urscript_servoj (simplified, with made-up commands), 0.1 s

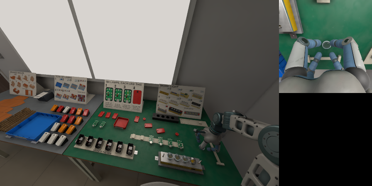R joints 78 -69 12 120 0 47 37, 416 -214 52, 0 0 -100, 69 -72 0, 44, tips 0 -32 157, 32 0 157, 0 32 157, -31 0 157. Torso joints 521. Base. Camera 28 176 711, 81 13 -57, 15 -99 0
servoj([1.3660, -1.2119, 0.2162, 2.0982, 0.0056, 0.8286, 0.6513])
rq_move(185)
set_thumb([0.000, -0.032, 0.157])
set_index([0.032, 0.000, 0.157])
set_middle([0.000, 0.032, 0.157])
set_ring([-0.031, 0.000, 0.157])
set_torso([0.521])
set_base([0.000, 0.000, 0.0000])

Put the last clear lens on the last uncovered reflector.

servoj([1.3634, -1.2020, 0.2371, 2.0919, 0.0086, 0.8083, 0.6429])
set_ring([-0.032, 0.000, 0.157])
